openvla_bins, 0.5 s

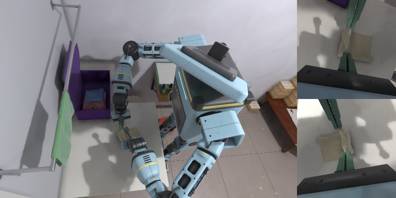R -171 181 1123, -3 87 49, -92 17 -36, 2. L -129 261 1075, -34 15 93, 91 -18 37, 2. Base. Camera 1139, 13 -55 -82

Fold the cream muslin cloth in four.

141 129 142 126 122 130 0 140 129 142 126 123 131 0 128 128 128
